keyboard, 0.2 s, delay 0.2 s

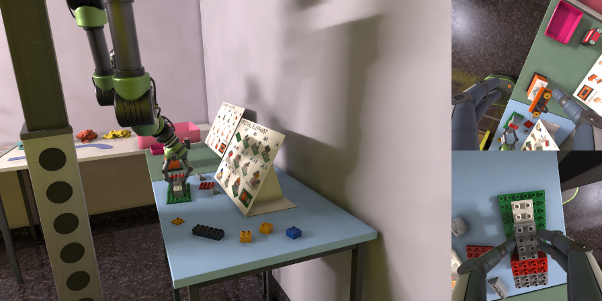R -220 425 1180, -5 100 -2, -99 -5 -13, 36, tips 0 -26 144, 12 27 147, -12 27 146. L -453 128 1640, 0 100 0, 82 0 57, 84, tips 0 51 146, 12 -50 147, -12 -50 147. Base. Camera 492, -2 26 97, 100 6 0

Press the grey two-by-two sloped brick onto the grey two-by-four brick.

R> r5 z14 thumb 0 -5 1 index 0 5 -1 middle 0 5 0
